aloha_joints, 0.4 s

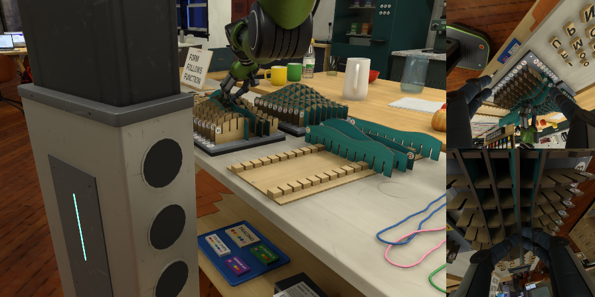R joints -48 23 69 -22 -58 -98, 499 265 119, 0 49 -87, -95 27 16, 0, tips 0 -8 145, 12 8 146, -12 8 146. L joints 68 -5 118 51 -88 147, 338 485 209, 30 -31 -90, 93 31 20, 94, tips 0 56 146, 12 -55 147, -12 -55 146. Torso joints 816. Base. Camera -376 -434 381, 72 60 -36, 64 -77 -1
[1.192, -0.094, 2.059, 0.897, -1.533, 2.560, 0.75, 0.000, 0.056, 0.146, 0.012, -0.055, 0.147, -0.012, -0.055, 0.146, -0.843, 0.408, 1.205, -0.383, -1.018, -1.707, 0.00, 0.000, -0.008, 0.145, 0.012, 0.008, 0.146, -0.012, 0.008, 0.146, 0.816, 0.000, 0.000, 0.000]

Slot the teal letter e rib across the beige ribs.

[1.192, -0.094, 2.059, 0.897, -1.533, 2.560, 0.75, 0.000, 0.056, 0.146, 0.012, -0.055, 0.147, -0.012, -0.056, 0.146, -0.842, 0.409, 1.199, -0.384, -1.013, -1.704, 0.06, 0.000, -0.012, 0.144, 0.012, 0.012, 0.145, -0.012, 0.013, 0.145, 0.816, 0.000, 0.000, 0.000]
